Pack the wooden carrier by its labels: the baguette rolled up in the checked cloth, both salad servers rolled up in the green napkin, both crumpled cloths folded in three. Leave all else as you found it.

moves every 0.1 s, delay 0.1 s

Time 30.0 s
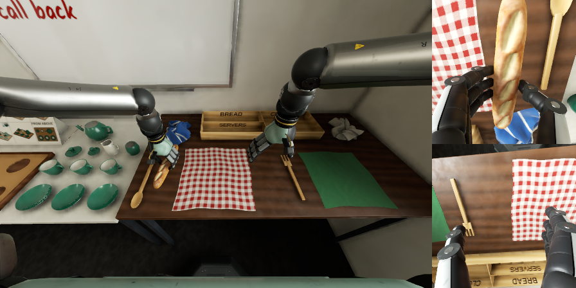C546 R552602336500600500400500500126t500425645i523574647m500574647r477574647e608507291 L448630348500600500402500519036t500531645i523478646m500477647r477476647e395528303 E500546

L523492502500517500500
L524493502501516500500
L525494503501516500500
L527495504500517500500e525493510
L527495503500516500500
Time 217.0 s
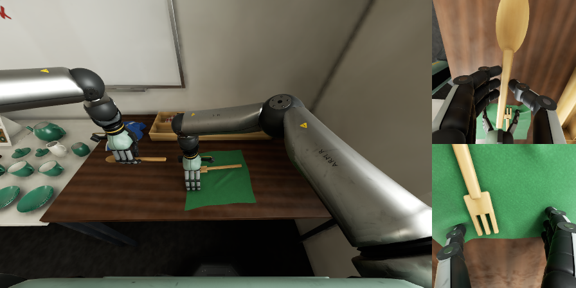C546 R477649345500600500501500400126t500427645i523572647m500572647r477571647e540548318 L418616343500600500499500600012t500516645i523488646m500487646r477487646e379523284 E500546

R504479498t500510500i500489500m500490500r500490500 L505498499
R505480499t500508500i500489500m500490500r500490500 L506499499
R506483499499499500500t500506500i500489500m500489500r500490500 L506499500
R508484500499494500500t500505500i500489500m500489500r500490500 L507499501
R512484501500488500500t500506500i500489500m500489500r500490500 L508499501
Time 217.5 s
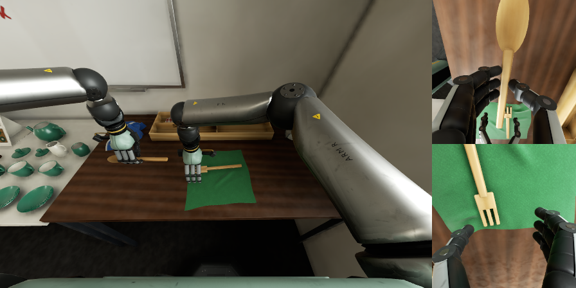C546 R479638345500600500503500400096t500441646i523554647m500554647r477555647e544540318 L421616344500600500499500600012t500516645i523488646m500487646r477487646e380522286 E500546

R517485504500486500500t500507499i500489500m500489500r500489500 L509499500
R522485507500485501500t500508499i500489500m500488500r500489500 L509498500
R526485509500485501500t500509499i500489500m500488500r500489500 L509499500
R529486510500485500500t500509500i500489500m500489500r500489500 L510499500
R532486511500485500500t500510500i500495500m500495500r500495500e519485498 L511499501
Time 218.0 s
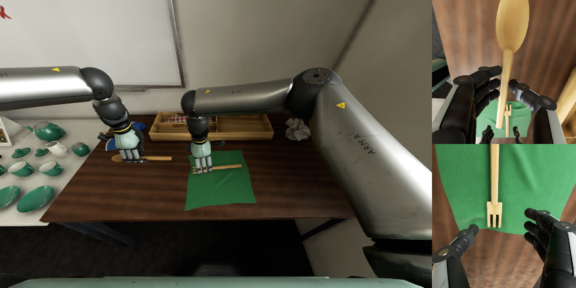C546 R489631348500600500527500404073t500449645i523540647m500540647r477541647e552535319 L424615344500600500499500600012t500516645i523488646m500487646r477487646e382522287 E500546

R534487512500485500500t500510500i500495500m500496500r500495500e521484497 L512500501500499500500
R535487513500486500500t500510500r500496500 L514500501
R534488513500486500500t500506500i500499500m500499500r500499500 L516501501
R535490513500485500500i500497499m500496499r500496499 L518502502500499500500
R533490513500485500500i500499500m500499500r500499500 L520502502
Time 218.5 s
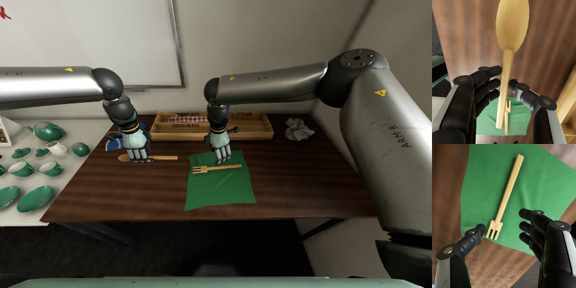C546 R506624355500600500552500415054t500461645i523533647m500533647r477533647e565527317 L431616345500600500498500600012t500516645i523488646m500487646r477487646e385522291 E500546

R531492513500485500500t500504500 L523502502501499500500
R527492511501485500500t500504499i500499500m500499500r500498500 L524503502501499500500
R525494510501485500500t500508498i500496499m500496499r500496499 L526505503500499500500
R524494510500485500500t500502500i500501500m500501500r500500499 L528505504500499500500e523499517
R523494509500486500500i500501500m500501500r500501500 L529505504500499500500
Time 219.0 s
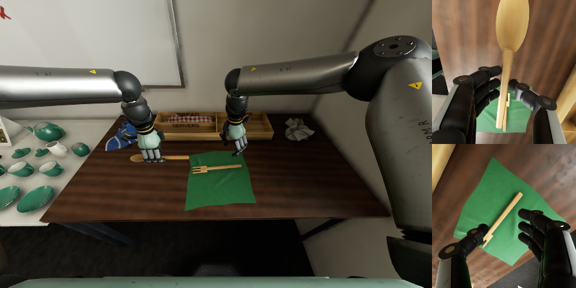C546 R522620362500600500574500433047t500466645i523531647m500531646r477531647e574522314 L443618347500600500496500600012t500516645i523488646m500487646r477487646e392522298 E500546

R523494509500486500500 L531505504
R521494509500485500500i500501500 L533506503500499500500
R521495510500485500500 L534507503500498500500
R521496509500486500500 L535506505
R521495509501485500500 L537507505
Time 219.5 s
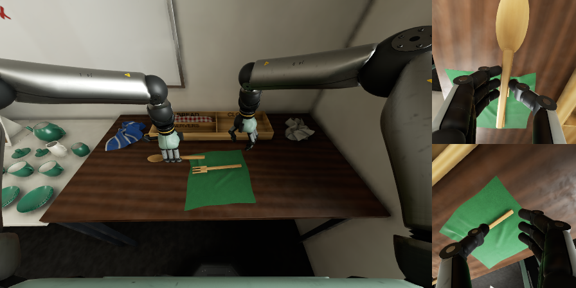C546 R533617368500600499590500456048t500466645i523532647m500532646r477532647e577519312 L460622350500600500494500600012t500516645i523488646m500487646r477487646e405523306 E500546

R520496509501485500500e506503500 L539508505501499500500
R519496508500486500500e505506501 L539508504
R518497508500486500500e503506502 L541508505501499499500
R518497509500485500500e502506502 L542509506500499499500
R517498509500485500500e500505502 L543509506500499500500
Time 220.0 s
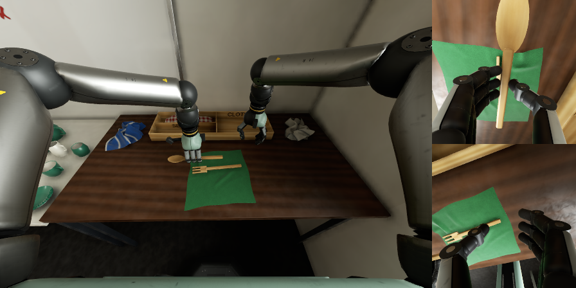C546 R543616373500600500598500482048t500466645i523532647m500532646r477532647e581519311 L481627353500600500492500600012t500516645i523488646m500487646r477487646e422527314 E500546

R515499508501486500500 L541508505
R509499504501492500500 L525505502
R503498500500497500500 L508501500
L499499499501499499500
hold
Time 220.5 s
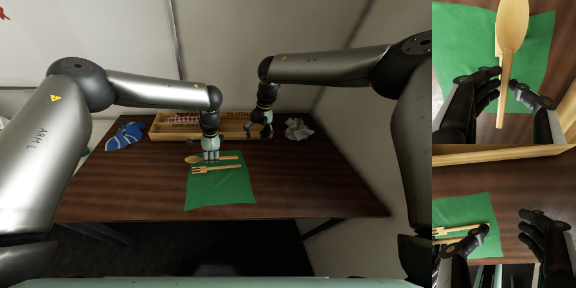C546 R550616377500600500600500501048t500466645i523532647m500532646r477532647e581520311 L496631355500600500491500600012t500516645i523488646m500487646r477487646e437531318 E500546

L498499499
hold
hold
hold
L498499499
